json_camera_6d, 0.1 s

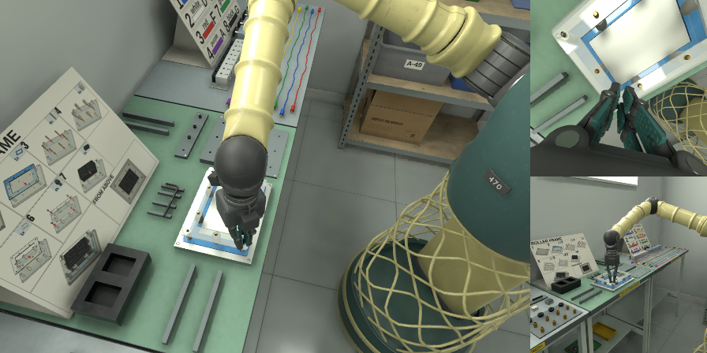R -53 123 724, -6 63 78, 89 -32 33, 8. Base. Camera 1568, 6 -63 -77
{"arm": {"position": [-0.053, 0.123, 0.724], "rotation": [-0.453, -0.710, 0.538, 0.889, -0.318, 0.329], "gripper": 0.008}, "base": [0.000, 0.000, 0.000]}

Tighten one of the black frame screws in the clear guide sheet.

{"arm": {"position": [-0.047, 0.123, 0.723], "rotation": [-0.052, -0.777, 0.627, 0.997, -0.001, 0.082], "gripper": 0.000}, "base": [0.000, 0.000, 0.000]}
